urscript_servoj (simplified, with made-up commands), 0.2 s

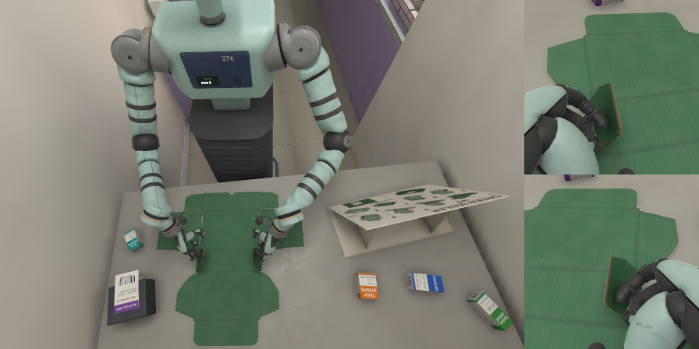R joints 25 16 -18 83 59 -75 74, 508 -90 861, -15 70 -70, 90 -19 -38, 30, tips 13 10 91, 13 68 91, 5 37 63. L joints 34 33 -42 83 67 -58 85, 508 90 861, -16 -69 -70, -90 -19 39, 29, tips 13 -10 91, 13 -68 91, 5 -36 63. Torso joints 341. Base. Camera 648 152 1713, -43 -4 -90, -1 100 -4
right: servoj([0.4340, 0.2856, -0.3225, 1.4428, 1.0376, -1.3072, 1.2900])
right: rq_move(161)
right: set_thumb([0.013, 0.010, 0.091])
right: set_index([0.013, 0.068, 0.091])
right: set_middle([0.005, 0.037, 0.063])
left: servoj([0.5967, 0.5714, -0.7402, 1.4468, 1.1641, -1.0138, 1.4854])
left: rq_move(162)
left: set_thumb([0.013, -0.010, 0.091])
left: set_index([0.013, -0.068, 0.091])
left: set_middle([0.005, -0.036, 0.063])
set_torso([0.341])
set_base([0.000, 0.000, 0.0000])

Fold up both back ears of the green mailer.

right: servoj([0.4262, 0.2654, -0.3395, 1.3548, 1.0933, -1.1382, 1.0388])
right: rq_move(162)
right: set_middle([0.005, 0.037, 0.062])
left: servoj([0.5798, 0.5260, -0.7545, 1.3604, 1.2038, -0.8452, 1.2210])
left: set_middle([0.004, -0.037, 0.062])
set_base([0.000, 0.000, 0.0002])
